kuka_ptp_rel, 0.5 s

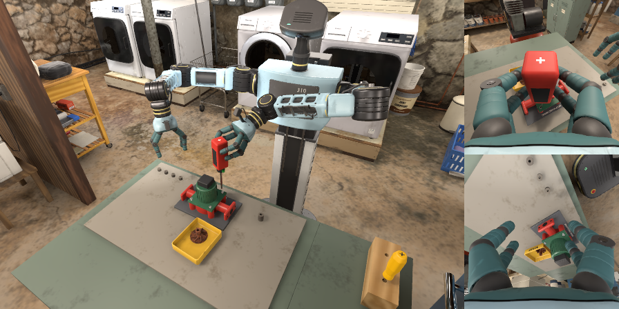R joints 97 74 -85 100 -81 90 66, 482 -349 191, 13 17 -98, -78 63 1, 80, tips 19 -48 131, 19 48 131, -19 48 131, -19 -48 132. L joints 112 12 -103 115 -141 64 5, 488 -127 259, 78 -44 -45, -49 -87 0, 35, tips 19 24 130, 19 -27 131, -19 -26 131, -19 24 131. Torso joints 727. Base. Camera 1096 223 766, -71 -36 -60, -44 90 -2

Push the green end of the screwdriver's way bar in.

R: PTP_REL {A1 -0.04, A2 -0.19, A3 0.03, A4 -0.01, A5 -0.03, A6 -0.03, A7 0.18}
L: PTP_REL {A1 -0.14, A2 0.38, A3 -0.19, A4 0.34, A5 -0.33, A6 -0.07, A7 0.09}
L: GRIP(19.6)
